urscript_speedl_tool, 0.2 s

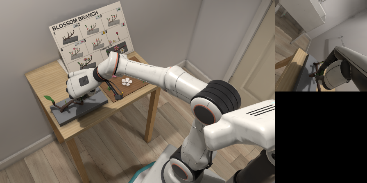R -220 870 639, -21 92 33, -92 -7 -39, 0, tips 23 50 177, 23 76 179, 9 64 89, -14 61 79, -31 59 72. Base. Camera 997, 3 79 62, 100 -4 0

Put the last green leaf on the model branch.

speedl(in_tool([0.002, 0.001, 0.010, 0.00, 0.00, 0.00]), a=5)
rq_move(255)
set_thumb([0.000, 0.000, 0.000])
set_index([0.000, 0.000, 0.000])
set_middle([0.000, 0.000, 0.000])
set_ring([0.000, 0.000, 0.000])
set_little([0.000, 0.000, 0.000])
set_base([0.000, 0.000, 0.00])
